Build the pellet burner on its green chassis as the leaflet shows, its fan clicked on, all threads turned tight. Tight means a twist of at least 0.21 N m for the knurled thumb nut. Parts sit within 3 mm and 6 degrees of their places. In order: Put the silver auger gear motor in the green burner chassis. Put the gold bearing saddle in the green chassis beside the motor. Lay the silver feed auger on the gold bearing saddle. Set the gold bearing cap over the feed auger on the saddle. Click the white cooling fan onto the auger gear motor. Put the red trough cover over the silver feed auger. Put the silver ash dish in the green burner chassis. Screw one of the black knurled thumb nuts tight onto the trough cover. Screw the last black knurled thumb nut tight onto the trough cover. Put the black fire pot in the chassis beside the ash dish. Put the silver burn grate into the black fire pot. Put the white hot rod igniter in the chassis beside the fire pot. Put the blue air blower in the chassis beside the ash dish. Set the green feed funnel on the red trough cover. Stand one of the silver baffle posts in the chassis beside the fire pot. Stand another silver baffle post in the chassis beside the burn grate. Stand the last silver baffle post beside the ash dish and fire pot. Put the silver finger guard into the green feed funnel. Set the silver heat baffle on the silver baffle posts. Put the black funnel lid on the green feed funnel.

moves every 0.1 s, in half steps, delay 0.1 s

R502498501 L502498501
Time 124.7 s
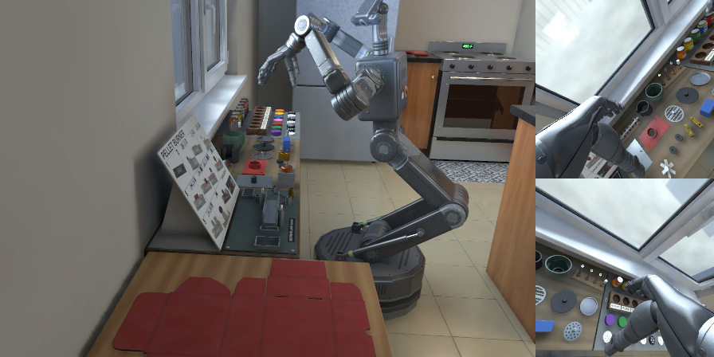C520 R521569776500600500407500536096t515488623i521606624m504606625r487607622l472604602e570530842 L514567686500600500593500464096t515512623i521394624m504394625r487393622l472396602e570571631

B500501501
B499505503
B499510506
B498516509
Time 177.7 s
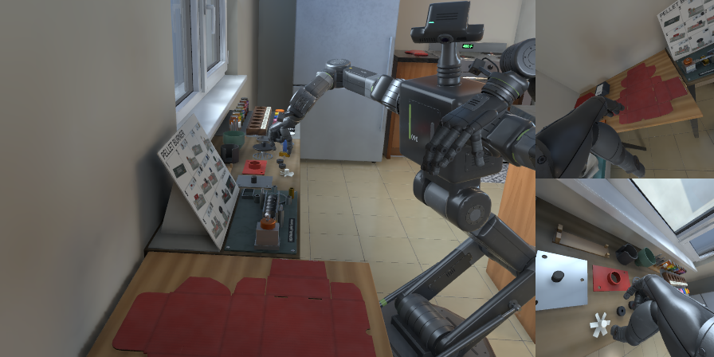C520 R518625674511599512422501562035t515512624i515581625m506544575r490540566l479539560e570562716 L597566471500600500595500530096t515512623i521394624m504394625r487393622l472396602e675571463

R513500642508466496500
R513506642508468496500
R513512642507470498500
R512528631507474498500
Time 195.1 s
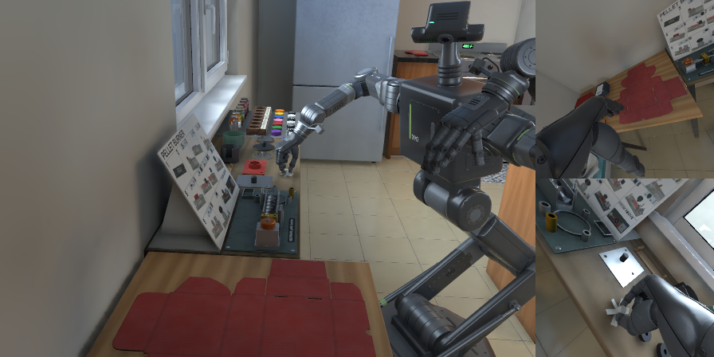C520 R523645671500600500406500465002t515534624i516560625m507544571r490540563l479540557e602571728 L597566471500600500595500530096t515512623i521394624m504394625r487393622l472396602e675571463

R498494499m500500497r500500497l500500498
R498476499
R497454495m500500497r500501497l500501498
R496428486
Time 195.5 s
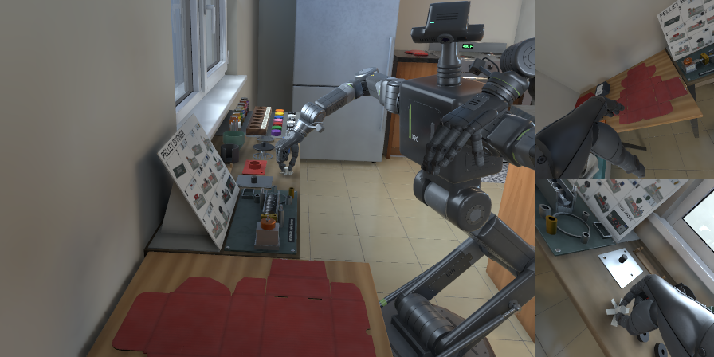C520 R523640670500600500406500465002t515535624i516560625m507544567r490540559l479540554e603571728 L597566471500600500595500530096t515512623i521394624m504394625r487393622l472396602e675571463

R495412472500498500500m500500497r500501498l500501498e496510499
R493406449
R490416428501498498500m500501498r499501498l500501498
R488434409501498498500
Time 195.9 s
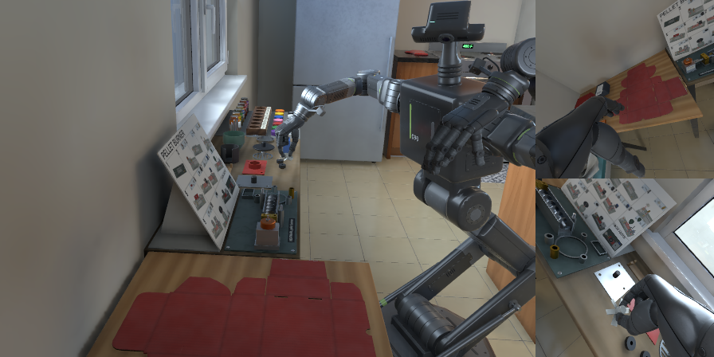C520 R522625664500600500407500464002t515535624i516560625m507544564r490541557l478541552e602572728 L597566471500600500595500530096t515512623i521394624m504394625r487393622l472396602e675571463

R487450397
R486466391500496500500
R487478386
R485488385498496499500
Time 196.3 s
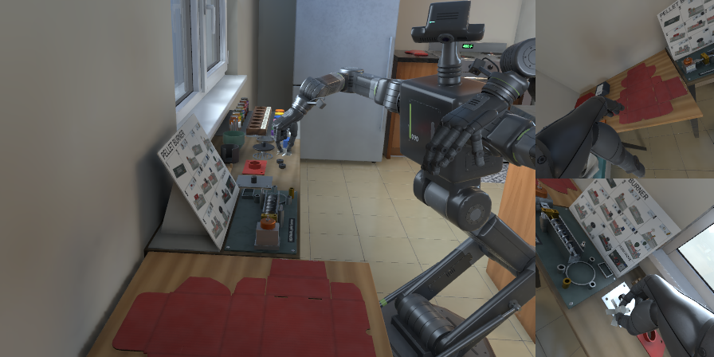C520 R519616641500600500408500462003t515535624i516560625m507545563r490542556l478542551e578568720 L597566471500600500595500530096t515512623i521394624m504394625r487393622l472396602e675571463

R488496385
R488498385500496500500e394480421
R488498385e401480413
R487498386499496502500e412480406
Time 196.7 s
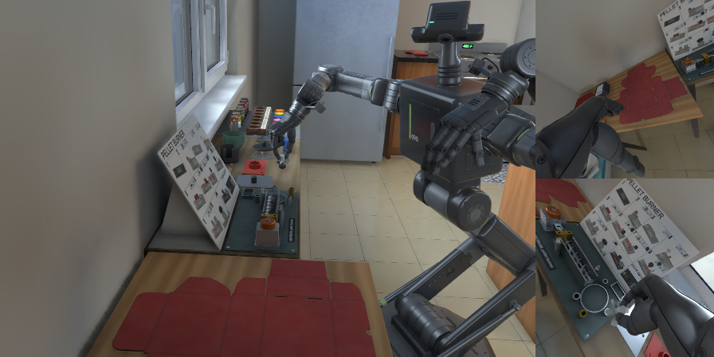C520 R517615621501600500408501460003t515535624i516560625m507545563r490542556l478542551e561565710 L597567471500600500595500530096t515512623i521394624m504394625r487393622l472396602e675571463

R488500385
R487500386t502512496r500501500
R488498385500496500500
R488498385
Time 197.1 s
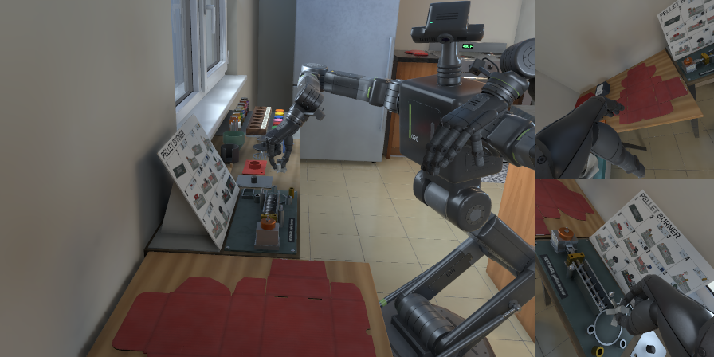C520 R514615598501600500409501459003t515535624i516560625m507545563r490542556l478542551e545562690 L597567471500600500595500530096t515512623i521394624m504394625r487393622l472396602e675571463

R488498387499496502500e456494391
R488498387e464496391
R488498387499496502500e473496390
R488498387e481498389
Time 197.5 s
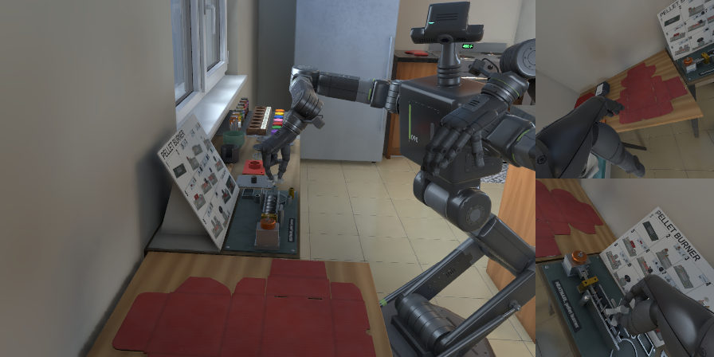C520 R511615575501600500410501456003t516535624i516560625m507545563r490543556l478542551e535561668 L597567471500600500595500530096t515512623i521394624m504394625r487393622l472396602e675571463

R488498387e488502387
R488498387499498502500e497502387
R490498389e504504388
R490500392499498502500e511506391
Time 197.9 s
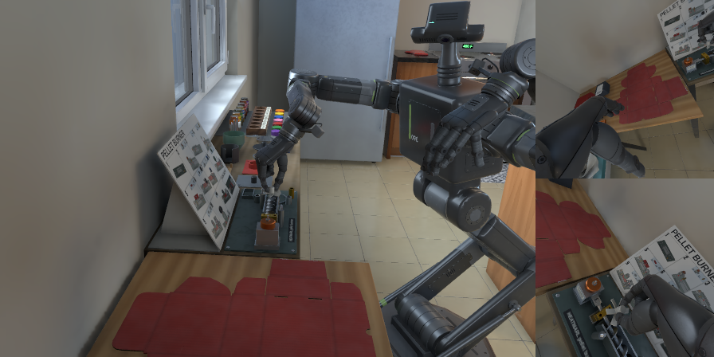C520 R508615549501600500411501455003t516535624i516560625m507545563r490543556l478542551e533561640 L596567471500600500595500530096t515512623i521394624m504394625r487393622l472396602e675570463

R491506400497498500500e515514400
R493516428e514516425
R494524458
R497518485
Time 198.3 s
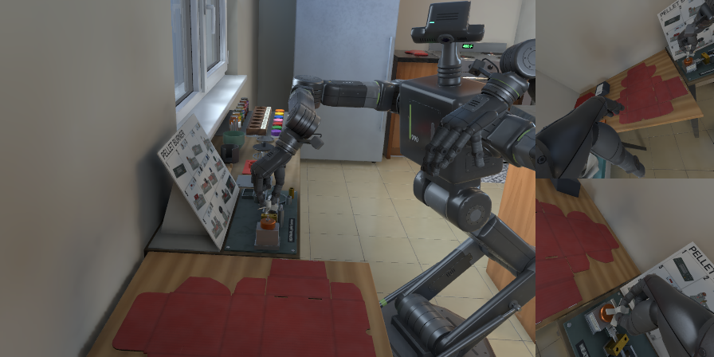C520 R507618534501600500411501454003t516535624i516560625m507545563r490543556l478542551e535563626 L596567470500600500595500530096t515512623i521394624m504394625r487393622l472396602e675571463

hold
hold
hold
hold
hold
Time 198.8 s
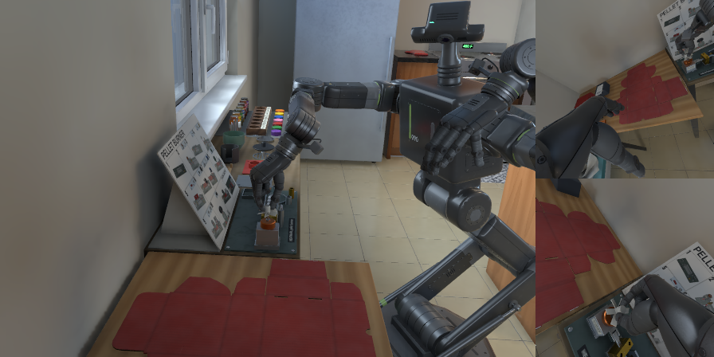C520 R507620533501600499411500454003t516535624i516560625m507545563r490543556l478542551e535565624 L596567471500600500595500530096t515512623i521394624m504394625r487393622l472396602e675571463

hold
R503496505
hold
hold
hold
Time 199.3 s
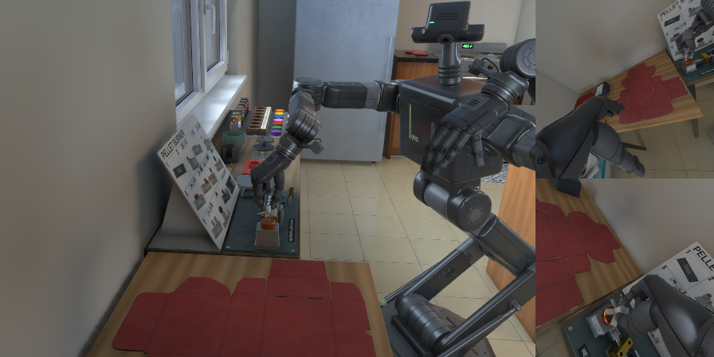C520 R507619533501600499411500454003t516535624i516560625m507545563r490543556l478542551e535565625 L596567471500600500595500530096t515512623i521394624m504394625r487393622l472396602e675571463

R502502504503500500500
R503506505
R503508505
R502508504
R500506503
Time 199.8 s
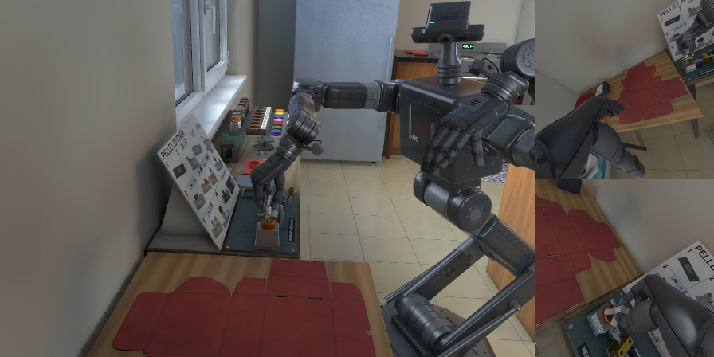C520 R507621533501600501411501454003t516535624i516560625m507545563r490543556l478542551e535566624 L596567471500600500595500530096t515512623i521394624m504394625r487393622l472396602e675571463

R500504503
R502502501
hold
hold
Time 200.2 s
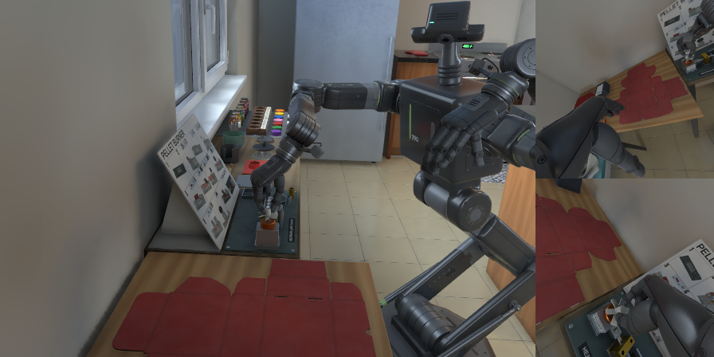C520 R507622533501600501411501454003t516535624i516560625m507545563r490543556l478542551e535566624 L596567471500600500595500530096t515512623i521394624m504394625r487393622l472396602e675571463

hold
R500494503
R500490503500502500500
R500488503t503513496
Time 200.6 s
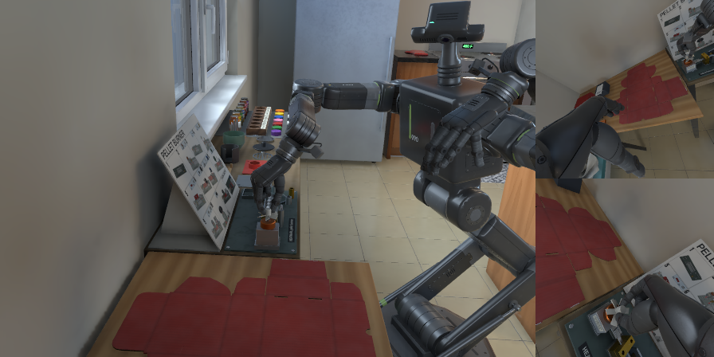C520 R507622534501600501411501454003t516535624i516560625m507545563r490543556l478542551e535566624 L596567471500600500595500530096t515512623i521394624m504394625r487393622l472396602e675571463

R502494501
R502504501
R502510504
R502512504
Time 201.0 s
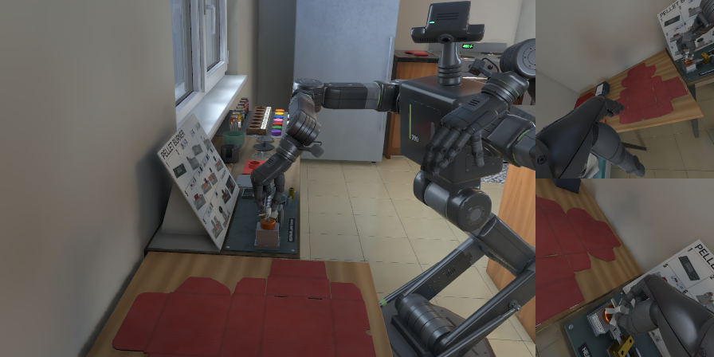C520 R507621533501600500411501455003t517535624i516560625m507545563r490543556l478542551e535566624 L597567471500600500595500530096t515512623i521394624m504394625r487393622l472396602e675571463

R502518504
R500522503
R500526503
R500500503t499512496
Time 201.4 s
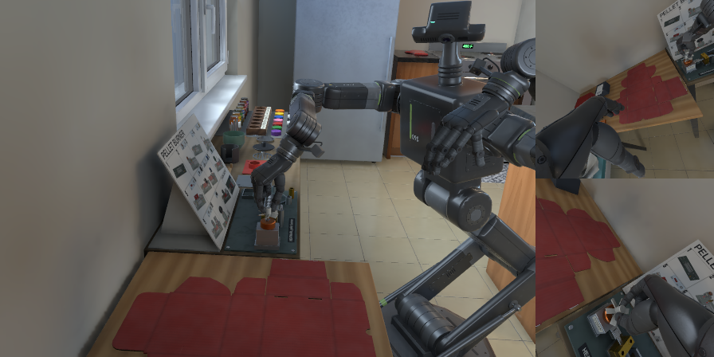C520 R507621533500600500411500455003t517535624i516560625m507545563r490543556l478542551e535566624 L597566471500600500595500530096t515512623i521394624m504394625r487393622l472396602e675571463

hold
hold
hold
Rt502512496
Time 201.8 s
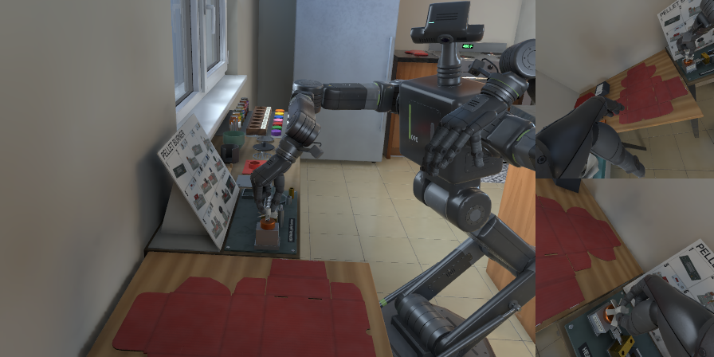C520 R507622533501600501411501455003t515535624i516560625m507545563r490543556l478542551e535566624 L596567470500600500595500530096t515512623i521394624m504394625r487393622l472396602e675571463

hold
hold
R503500503
hold
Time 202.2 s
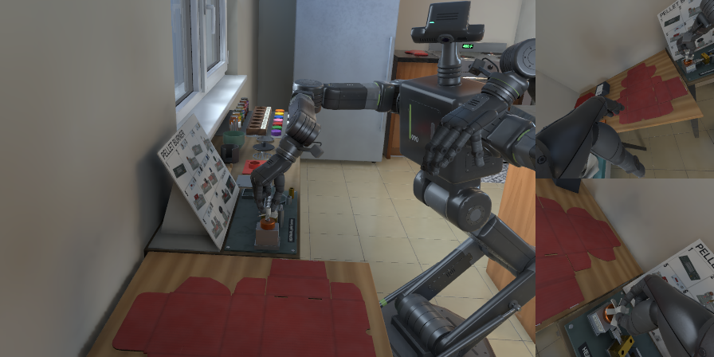C520 R507622533501600501411501455003t515535624i516560625m507545563r490543556l478542551e535566624 L596567471500600500595500530096t515512623i521394624m504394625r487393622l472396602e675571463

R502502504
R499502504
hold
R499502502
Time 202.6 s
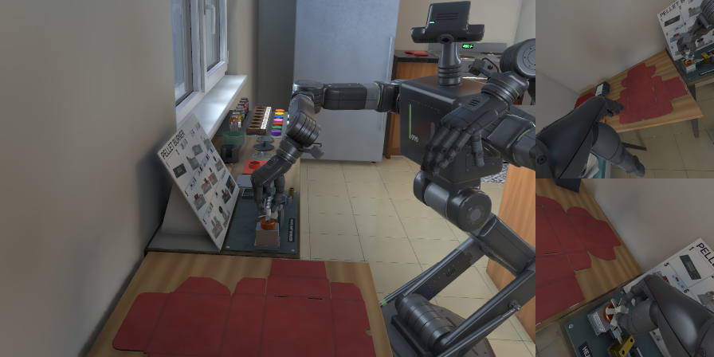C520 R507622534501600501411501455003t516535624i516560625m507545563r490543556l478542551e535567624 L596567471500600500595500530096t515512623i521394624m504394625r487393622l472396602e675571463

R500502500
R503502500
R503502500
R504502501t502513496
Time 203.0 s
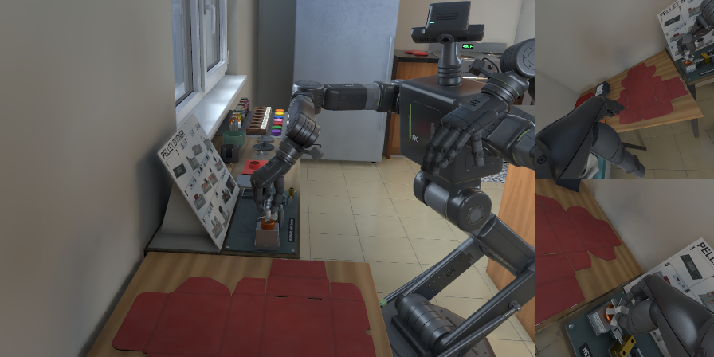C520 R507623533501600501411501455003t516535624i516560625m507545563r490543556l478542551e535567624 L596567471500600500595500530096t515512623i521394624m504394625r487393622l472396602e675571463

R505500504
R503500505
hold
R500502506
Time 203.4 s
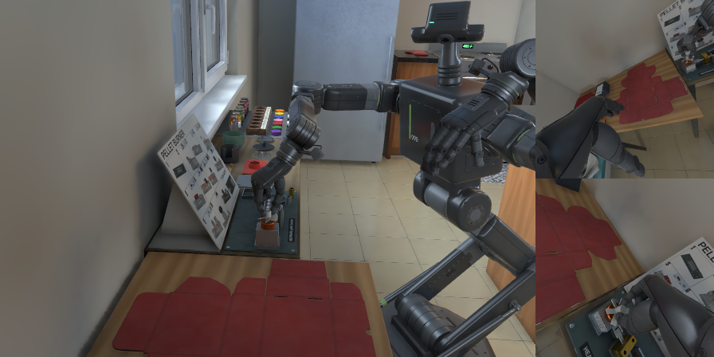C520 R507624534501600501411501455003t516535624i516561625m507545563r490543556l478542551e535567624 L596567471500600500595500530096t515512623i521394624m504394625r487393622l472396602e675571463

R499502504
R499502502
hold
R502502501
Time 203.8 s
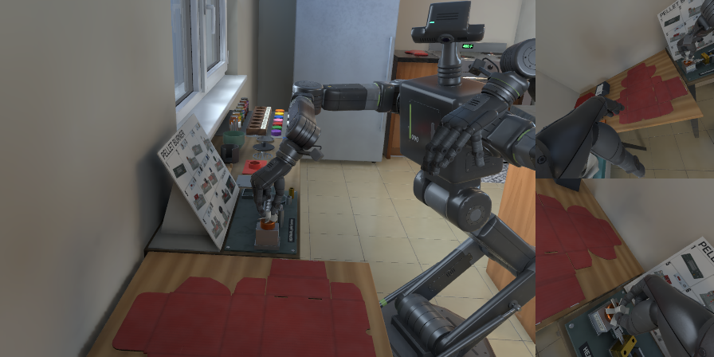C520 R507624534501600501411501455003t516535624i516560625m507545563r490543556l478542551e535568624 L597567471500600500595500530096t515512623i521394624m504394625r487393622l472396602e675571463

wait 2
R502504501t503518493i503482493
R502508501t503522491i503478491
R502510501t503523491i503477491
R500514503
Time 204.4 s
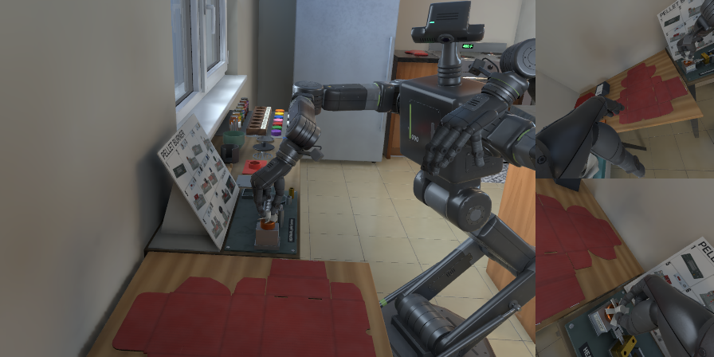C520 R507624533501600501411501455002t516535624i515560625m507545563r490543556l478542551e535568624 L597567471500600500595500530096t515512623i521394624m504394625r487393622l472396602e675571463

R500516503i504478491
R502520504
R500522503
R500526503
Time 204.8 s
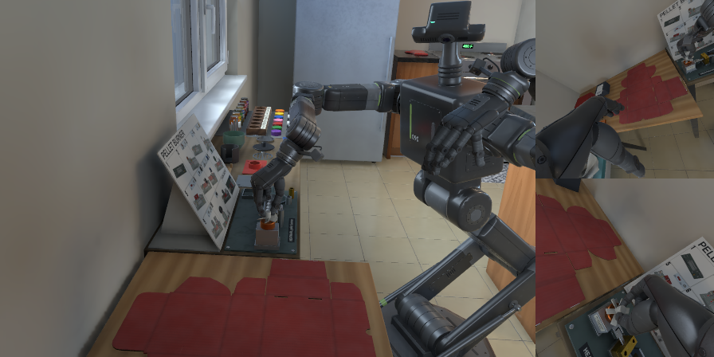C520 R507624533500600500411500455002t516535624i516560625m507545563r490543556l478542551e535568624 L597566471500600500595500530096t515512623i521394624m504394625r487393622l472396602e675571463

R500528503t502523491
R500532503
R500534503
R500538503
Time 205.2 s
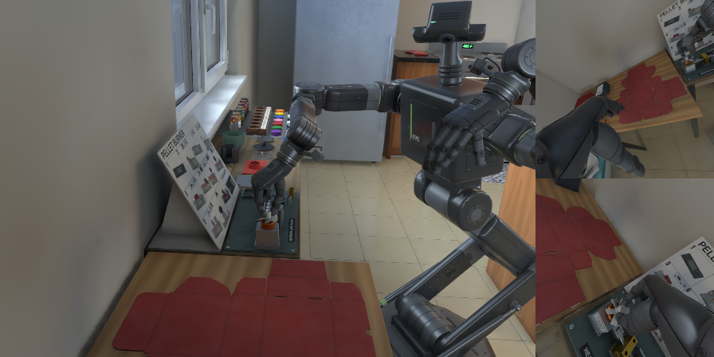C520 R507624533500600500411500455002t516535624i516560625m507545563r490543556l478542551e535569624 L597566471500600500595500530096t515512623i521394624m504394625r487393622l472396602e675571463

hold
R500540503
hold
hold
R497502500
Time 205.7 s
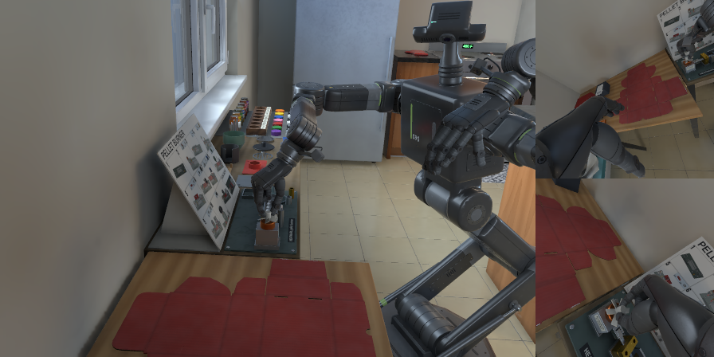C520 R507624533500600500411500455002t515535624i516560625m507545563r490543556l478542551e535569624 L597566471500600500595500530096t515512623i521394624m504394625r487393622l472396602e675571463

L494500500
hold
hold
hold
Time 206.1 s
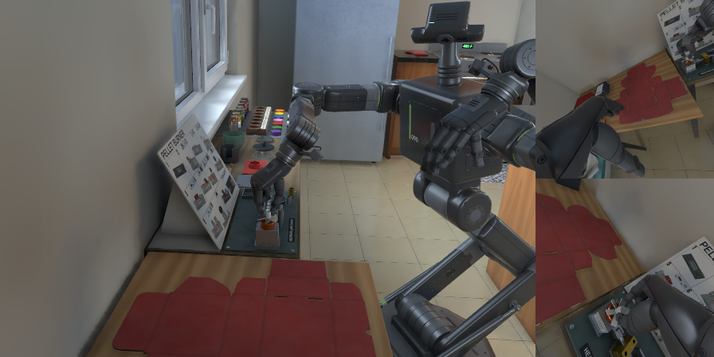C520 R507624533501600501411501455002t515535624i516559625m507545563r490543556l478542551e535569624 L597567471500600500595500530096t515512623i521394624m504394625r487393622l472396602e675571463

hold
R502504504t501512496i502489496
Rt500501500i500499500
Rt500499500i500501500
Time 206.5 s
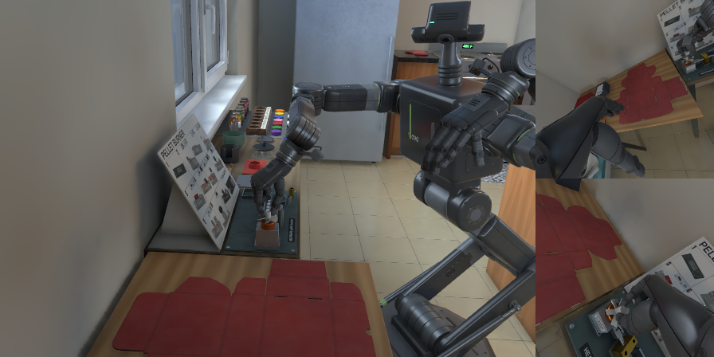C520 R507624533501600501411501455002t515535624i516560625m507545563r490543556l478542551e535569624 L597567471500600500595500530096t515512623i521394624m504394625r487393622l472396602e675571463

R500502503t500498500i500501500
R500496503t500497500i500502500
R500488503t500497500i500502500
R500476503t500493500i500506500m500498503r500500503l500499503
R500468503t500495500i499505500m500498504r500499504
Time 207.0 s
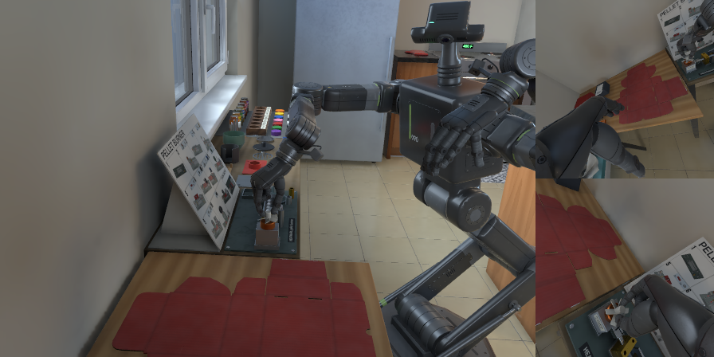C520 R507623533501600501411501455008t515531624i516563625m507545563r490543556l478542551e535568624 L596567471500600500595500530096t515512623i521394624m504394625r487393622l472396602e675571463

R502476501i499503500m500499507r500498507l501498506
Rm500500506l501499503
Rr500501503l500500503
Rm499501503r500500502l500500502
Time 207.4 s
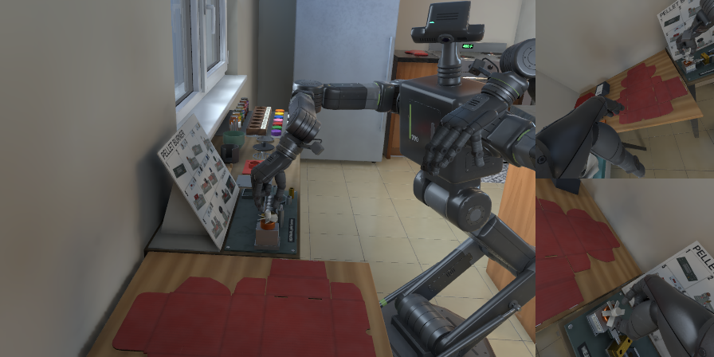C520 R507620533501600501411501455013t515527624i515568625m507543571r490541563l478540557e535566624 L597567471500600500595500530096t515512623i521394624m504394625r487393622l472396602e675571463

Rm499500502r500500502
Rt500499501i500502501m500500503
Rt500491502i500511502m500501512
Rt500478502i503523502m499510533
Rt500468499i506530499m498538546l501500501
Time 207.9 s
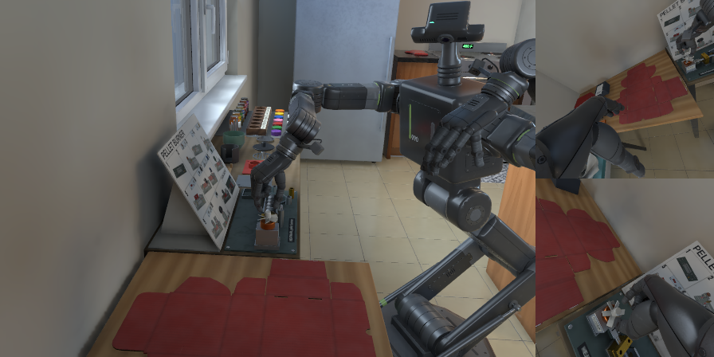C520 R507620533501600501411501455018t515524625i515572627m506543577r490541565l478540558e535566624 L596567471500600500595500530096t515512623i521394624m504394625r487393622l472396602e675571463

Rt500471497i506524497m498557537r500499501
Ri506514497m501550517
Rm502528502
hold
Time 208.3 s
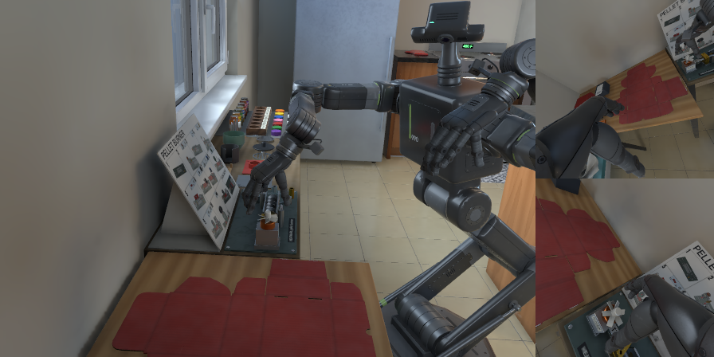C520 R507620533501600501411501455096t515489623i523604625m505601626r490540566l479540559e535566624 L596567471500600500595500530096t515512623i521394624m504394625r487393622l472396602e675571463

hold
R501498508t500503501i500499500m500500499
R498500530t500511502i500493501m500494500
R495504561498502499500t500516501i500489500m500488500
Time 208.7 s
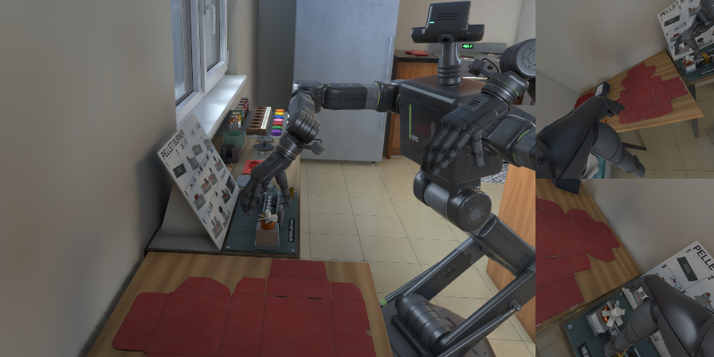C520 R507620534501600501411501455096t515488623i524604625m506606625r490540566l479540559e535566624 L596567471500600500595500530096t515512623i521394624m504394625r487393622l472396602e675571463

R492510596m500487500e483498588
R489514622500504500500t500509499i500496498m500488500e486498609
R486516637500506500500t500505500i500493499m500488500e493500623
R486516643500506500500t500506500i500495500m500495500e502506630 L502498501
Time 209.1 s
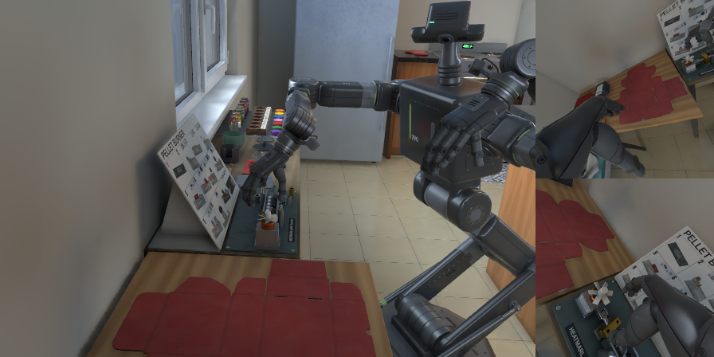C520 R506622550501600500410501456071t515505624i523592625m506591625r490540566l479540559e532566640 L596567471500600500595500530096t515512623i521394624m504394625r487393622l472396602e675571463

R488518647501506498500i500495500m500495500e512508634
R488516647501508498500i500499500m500499500e523508630
R486518646500508500500t501510499i500495500m500495499r500500498l500500499e535506629
R486516646500508500500t500501500i500499500m500499500r500501500l500499500e544506624
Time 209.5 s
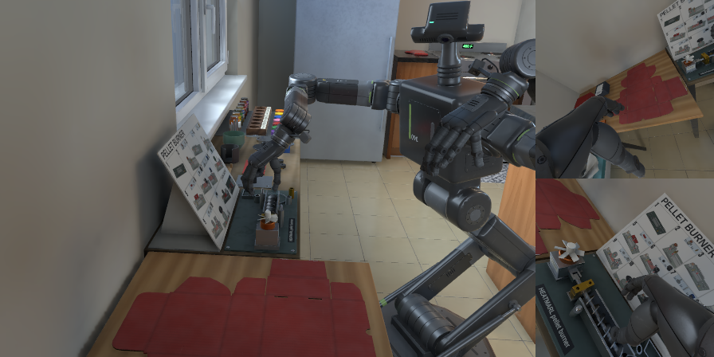C520 R503625578501600500408501460059t515510624i523586625m506584625r490540566l479540559e535568667 L596567471500600500595500530096t515512623i521394624m504394625r487393622l472396602e675571463

R486518646500508500500t500498500i500498500r500500501e554506619
R486518646500508500500r500500501l500500501e563506614
R487516644500508500500
R486518646501510498500
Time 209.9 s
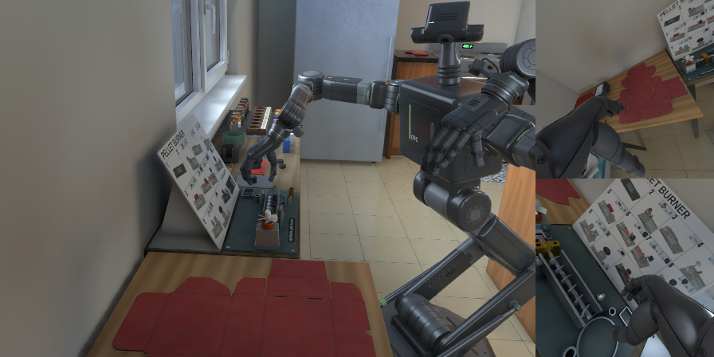C520 R500629606500600500406500465056t515512624i523583625m506582625r490540566l479539559e545569691 L596567471500600500595500530096t515512623i521394624m504394625r487393622l472396602e675571463

R485518647501510498500
R485518647500508500500
R486518646500508500500
R485516647500508500500
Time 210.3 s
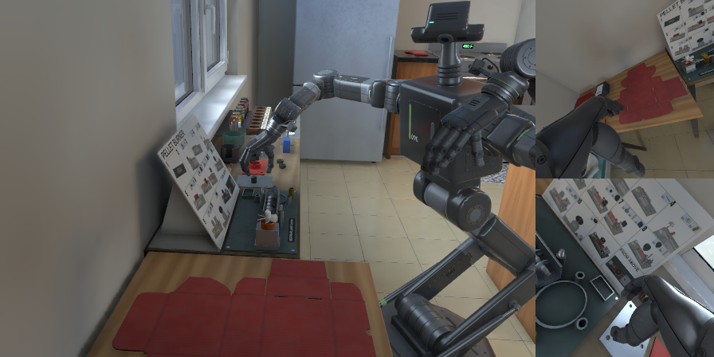C520 R498633635501600500404501471057t515511624i523583625m506582625r490540566l479539560e561571709 L597567471500600500595500530096t515512623i521394624m504394625r487393622l472396602e675571463

R485516645500506500500
R485518645502506501500
R486518637502506501500
R487516626500506500500
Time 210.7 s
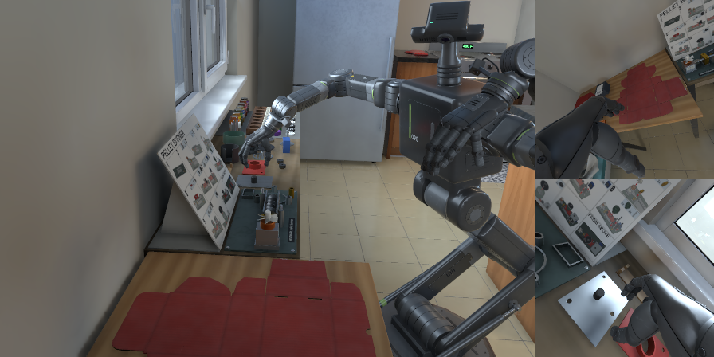C520 R494637667501600500403501476057t515511624i523583625m506582625r490540566l479539560e580571721 L597567471500600500595500530096t515512623i521394624m504394625r487393622l472396602e675571463

R488510600
R492508574500502500500
R495504540
hold
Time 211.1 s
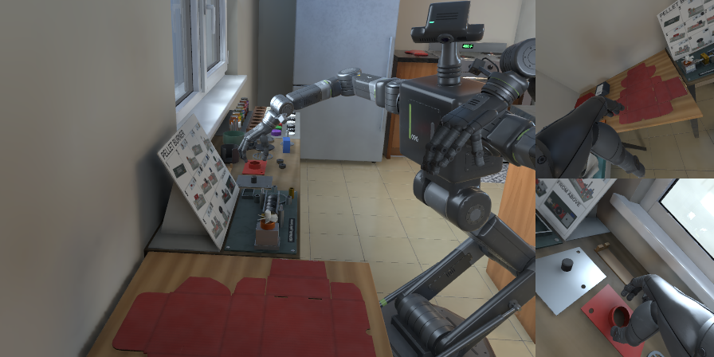C520 R493639686501600499402501478057t515511624i523583625m506582625r490540566l479539560e585570723 L597566471500600500595500530096t515512623i521394624m504394625r487393622l472396602e675571463

hold
hold
hold
hold
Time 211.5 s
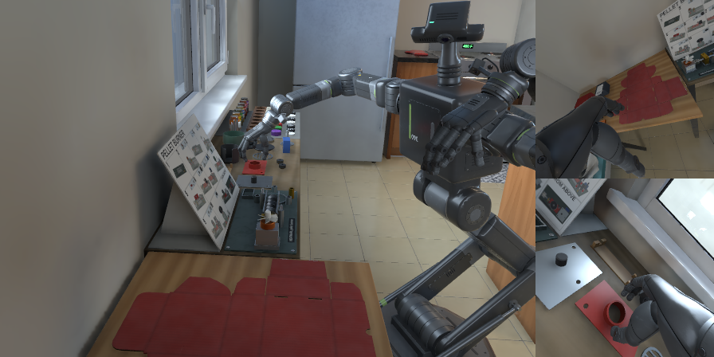C520 R493639687501600500402501478057t515511624i523583625m506582625r490540566l479539560e585571723 L597567471500600500595500530096t515512623i521394624m504394625r487393622l472396602e675571463

R500500497
R498500496
hold
hold
hold
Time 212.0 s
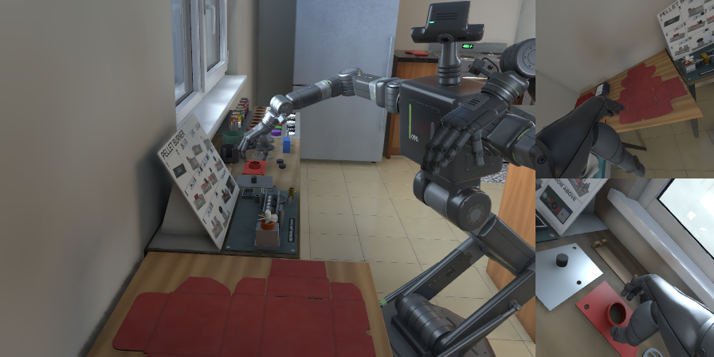C520 R492639686501600500402501478057t515511624i523583625m506582625r490540566l479539560e584571723 L597567471500600500595500530096t515512623i521394624m504394625r487393622l472396602e675571463

R502508501
R503518503502502501500
R503526503
R500524500
R499516502
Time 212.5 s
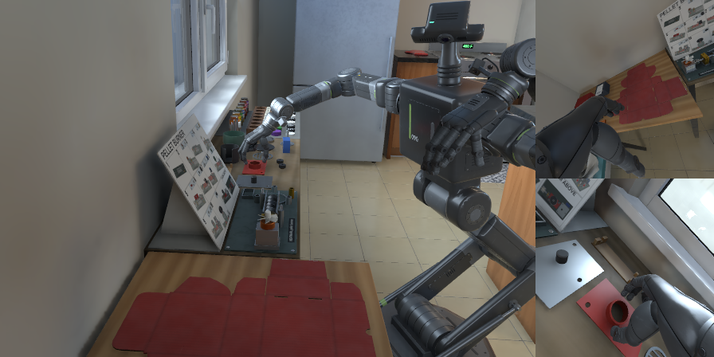C520 R493642687500600500402500479057t515511624i523583625m506582625r490540566l479539560e584571723 L597567471500600500595500530096t515512623i521394624m504394625r487393622l472396602e675571463

hold
R500500500
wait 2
R498500499t500506500i500495500m500495500
hold
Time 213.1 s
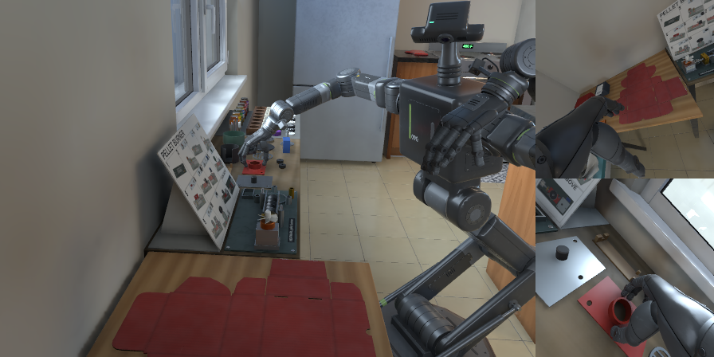C520 R493645687500600500402500479056t515511624i523583625m506582625r490540566l479539560e584571723 L597567471500600500595500530096t515512623i521394624m504394625r487393622l472396602e675571463

Ri500495500m500495500
Rt500504500i500495500m500495500
Rt500504500i500495500m500495500
Rt500499500i500495500m500495500
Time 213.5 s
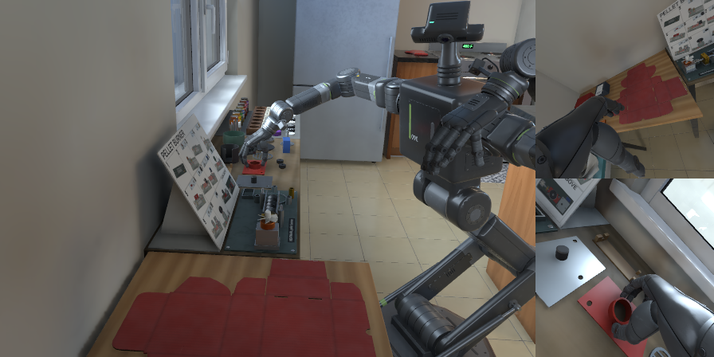C520 R493645687500600500402500479045t515516624i523577625m506576625r490540566l479539560e583571723 L597567471500600500595500530096t515512623i521394624m504394625r487393622l472396602e675571463

Rt500505500i500498500m500498500
Rt501517497i499494499m500494498r500500497l500500498
Rt502528493i499490497m500490496l501500497
Rt502529492i499487497m500488495r500500497
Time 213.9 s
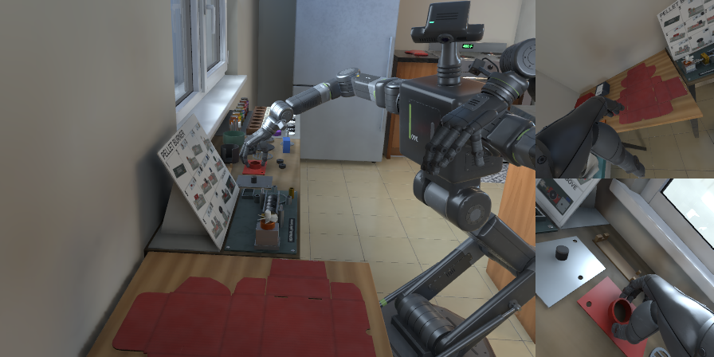C520 R493645687500600500402500479042t515517624i523574625m506574625r490540566l478539559e583571723 L597567471500600500595500530096t515512623i521394624m504394625r487393622l472396602e675571463

Rt502529493i499485497m500485496r500500497l501501497
Ri498484497r500500497
Rr500500497l500500498
R501494498t503529492i498485497m499485495r500500497l500500498
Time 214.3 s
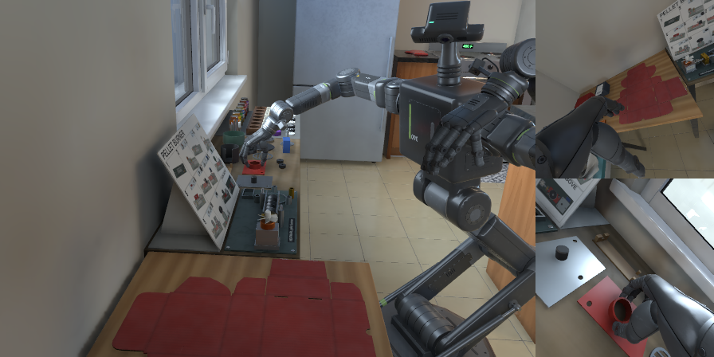C520 R493645687500600500402500479040t515519624i524574625m506574625r490540561l479540555e583571723 L597567471500600500595500530096t515512623i521394624m504394625r487393622l472396602e675571463

R501476498
R500454497r500501497l500501498
R500426487
R504408474
